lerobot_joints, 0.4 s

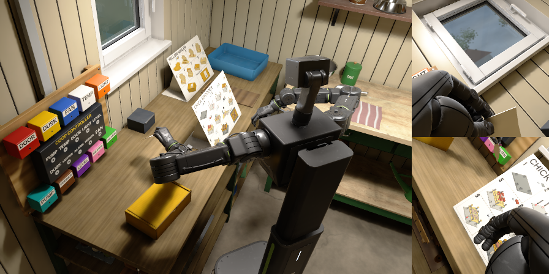R joints 80 62 -92 125 86 -42 -9, 422 -116 161, 3 8 -100, 35 93 9, 44, tips 13 11 104, 20 67 105, 5 68 105, -8 34 56, -18 33 50. L joints 27 90 -66 125 -48 -64 128, 493 408 197, 81 20 -54, -53 -13 -84, 0, tips 13 -34 104, 20 -44 105, 5 -45 105, -9 -35 49, -18 -34 45. Torso joints 795. Base. Camera -686 782 1210, 68 -36 -64, -42 -91 6
{"right_j1.pos": 80.4, "right_j2.pos": 62.4, "right_j3.pos": -92.1, "right_j4.pos": 125.2, "right_j5.pos": 86.4, "right_j6.pos": -42.2, "right_j7.pos": -9.3, "right_grip.pos": 54, "right_thumb_x.pos": 12.5, "right_thumb_y.pos": 11.1, "right_thumb_z.pos": 104.4, "right_index_x.pos": 19.6, "right_index_y.pos": 67.1, "right_index_z.pos": 105.0, "right_middle_x.pos": 5.0, "right_middle_y.pos": 67.6, "right_middle_z.pos": 104.9, "right_ring_x.pos": -8.3, "right_ring_y.pos": 33.6, "right_ring_z.pos": 55.7, "right_little_x.pos": -17.9, "right_little_y.pos": 32.9, "right_little_z.pos": 50.2, "left_j1.pos": 26.6, "left_j2.pos": 89.6, "left_j3.pos": -66.0, "left_j4.pos": 124.6, "left_j5.pos": -48.4, "left_j6.pos": -64.0, "left_j7.pos": 128.1, "left_grip.pos": 0, "left_thumb_x.pos": 12.9, "left_thumb_y.pos": -34.3, "left_thumb_z.pos": 104.3, "left_index_x.pos": 20.0, "left_index_y.pos": -43.8, "left_index_z.pos": 105.1, "left_middle_x.pos": 5.4, "left_middle_y.pos": -44.7, "left_middle_z.pos": 105.1, "left_ring_x.pos": -8.5, "left_ring_y.pos": -35.1, "left_ring_z.pos": 49.4, "left_little_x.pos": -17.8, "left_little_y.pos": -33.9, "left_little_z.pos": 45.1, "t1.pos": 794.8, "forward.pos": 0.0, "left.pos": 0.0, "turn_left.pos": 0.0}

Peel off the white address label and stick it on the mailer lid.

{"right_j1.pos": 80.4, "right_j2.pos": 62.6, "right_j3.pos": -92.1, "right_j4.pos": 125.3, "right_j5.pos": 86.5, "right_j6.pos": -42.2, "right_j7.pos": -9.5, "right_grip.pos": 55, "right_thumb_x.pos": 12.7, "right_thumb_y.pos": 11.4, "right_thumb_z.pos": 104.4, "right_index_x.pos": 19.9, "right_index_y.pos": 66.4, "right_index_z.pos": 105.0, "right_middle_x.pos": 5.0, "right_middle_y.pos": 67.8, "right_middle_z.pos": 105.0, "right_ring_x.pos": -8.4, "right_ring_y.pos": 33.6, "right_ring_z.pos": 55.9, "right_little_x.pos": -18.1, "right_little_y.pos": 32.9, "right_little_z.pos": 49.9, "left_j1.pos": 26.5, "left_j2.pos": 89.6, "left_j3.pos": -66.0, "left_j4.pos": 124.8, "left_j5.pos": -48.5, "left_j6.pos": -64.2, "left_j7.pos": 127.9, "left_grip.pos": 0, "left_thumb_x.pos": 13.6, "left_thumb_y.pos": -38.8, "left_thumb_z.pos": 102.9, "left_index_x.pos": 19.3, "left_index_y.pos": -41.1, "left_index_z.pos": 104.1, "left_middle_x.pos": 5.1, "left_middle_y.pos": -42.5, "left_middle_z.pos": 103.6, "left_ring_x.pos": -8.6, "left_ring_y.pos": -35.3, "left_ring_z.pos": 49.1, "left_little_x.pos": -17.3, "left_little_y.pos": -33.9, "left_little_z.pos": 45.0, "t1.pos": 794.7, "forward.pos": -58.7, "left.pos": 72.2, "turn_left.pos": 12.4}
